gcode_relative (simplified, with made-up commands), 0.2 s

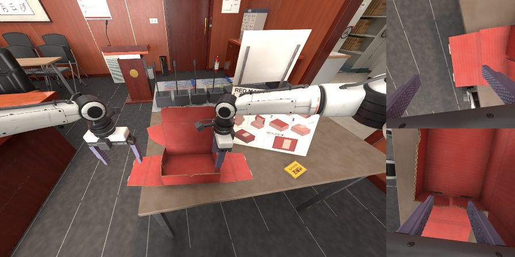R 475 -131 83, 0 0 -100, 100 -1 0, 68. L 482 264 90, 0 0 -100, -1 -100 0, 128. Base. Head -4 42. Camera 151 -5 552, 74 -5 -67, -7 -100 0

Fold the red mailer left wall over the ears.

T1 G91 G1 X0.0 Y0.0 Z0.0 A0.0 B0.0 C0.0 S69.2
T2 G91 G1 X0.0 Y0.8 Z-2.3 A-0.3 B-0.1 C0.0 S87.5
